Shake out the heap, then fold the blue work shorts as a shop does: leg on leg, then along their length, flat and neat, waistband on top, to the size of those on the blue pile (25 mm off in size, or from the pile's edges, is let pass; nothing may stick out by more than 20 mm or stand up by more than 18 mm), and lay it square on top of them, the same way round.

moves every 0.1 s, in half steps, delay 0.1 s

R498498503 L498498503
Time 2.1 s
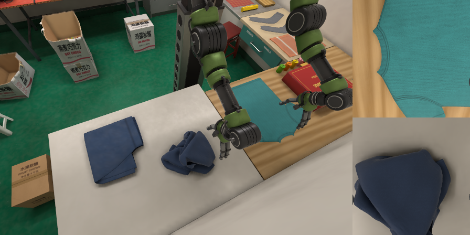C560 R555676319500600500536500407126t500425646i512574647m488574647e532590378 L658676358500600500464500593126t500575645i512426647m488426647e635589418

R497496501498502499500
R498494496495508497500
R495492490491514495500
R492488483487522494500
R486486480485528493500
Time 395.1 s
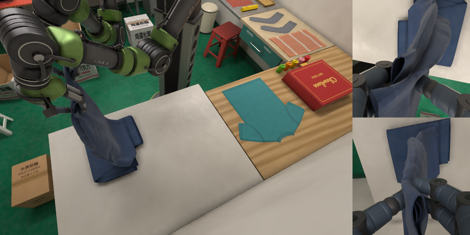C560 R415607346501599485591505542000t500494642i512509645m488510646e434616420 L429610315516598514412521458000t500505641i512491645m488491644e485600366

R467530489501500494500 L469528486
R466528491501500494500 L468530487
R467530489 L470530488499500502500
R469530490502500497500 L471532490498500503500
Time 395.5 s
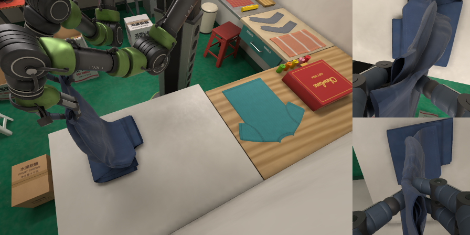C560 R410612344505599487591501542000t500494642i512509645m488510646e431617421 L424615312516597515412521457000t500505641i512491645m488491644e484598366

R470532491 L471532490499500506500
R470532491 L474532489498500508500
R470534491 L474532489498500508500
R470534491 L474534489498500508500
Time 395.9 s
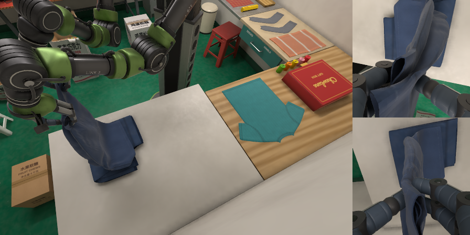C560 R405618342506599488591500542000t500494642i512509645m488510646e429617422 L418621310513598515412519457000t500505641i512491645m488491644e483597366

R469536493 L473534491
R469534493 L473534491499500506500
R470534491 L473534491498500508500
R470534491 L474534489498500508500
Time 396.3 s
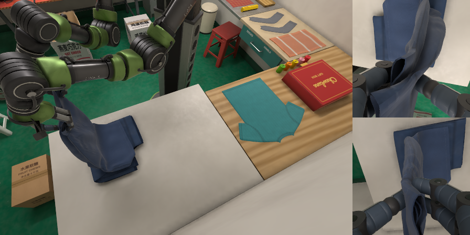C560 R400624340506599488591500542000t500494642i512509645m488510646e427618424 L414627309510598514411516457000t500505641i512491645m488491644e482597366

R470534491 L474534489498500508500
R470534491 L474532489498500508500
R470534491 L474534489
R470534491 L474534489498500508500
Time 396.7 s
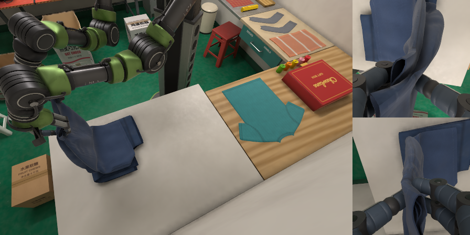C560 R395630338506599488591500542000t500494642i512509645m488510646e426618425 L409633307506599513410512457000t500505641i512491645m488491644e481596366

R470534491 L474534489
R472534492 L474532489498500508500
R472532492 L476530490
R475528492 L477528491499500506500
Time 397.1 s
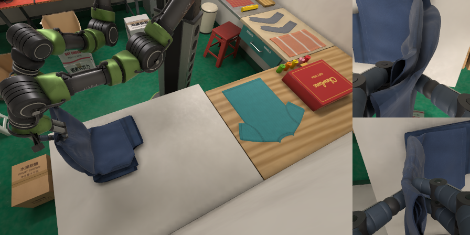C560 R390636336506599488591500542000t500494642i512509645m488510646e424618425 L404639305503599513410508457000t500506641i512491645m488491644e480594365

R480522495 L483522494499500506500
R486516496 L487516494
R491508499
L498502499
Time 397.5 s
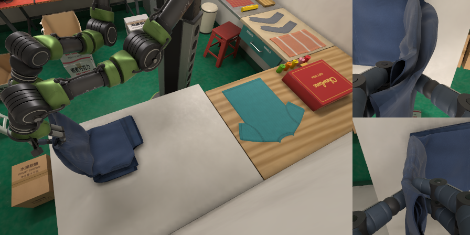C560 R386640334506599488591500542000t500494642i512509645m488510646e423618425 L400643303501599512410506457000t500506641i512491645m488491644e479592364

hold
hold
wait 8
R504500505 L507500504
R509506508 L511504505
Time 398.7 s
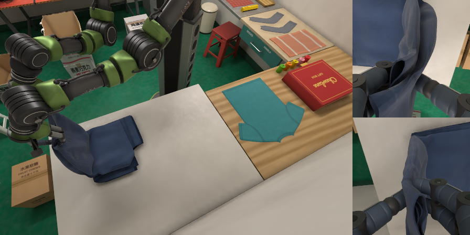C560 R386641334506599487591500542000t500494642i512509645m488510646e423618425 L400644303500599512410506457000t500506641i512491645m488491644e479592364

R517512510 L518510509
R524516515 L524514510
R530520516 L529520513
R532524517 L533524515
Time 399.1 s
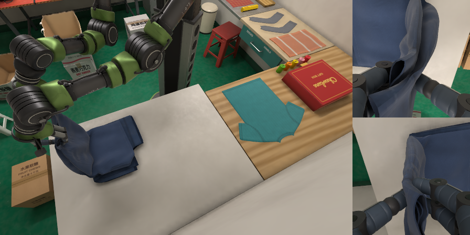C560 R388643336506599487591500542000t500494642i512509645m488510646e425620428 L403646304500599512410506457000t500506641i512491645m488491644e481596366

R533526518 L535524516499500502500
R535528519499500502500 L535524516
R535526519498500503500 L536526517498500503500
R535526519497500505500 L536524517497500505500
